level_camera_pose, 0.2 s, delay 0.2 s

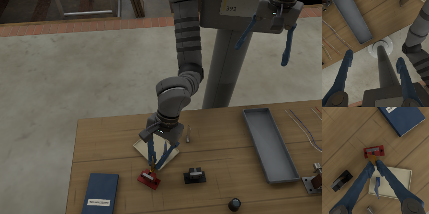R -23 726 335, -20 91 -35, -87 0 49, 6. L 293 489 576, 0 100 0, -85 0 52, 124. Camera 770, -1 79 61, 100 1 0
R494681334480591465413500549006 L573622394500600500415500552124

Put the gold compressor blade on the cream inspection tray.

R496679334480592465413500550000
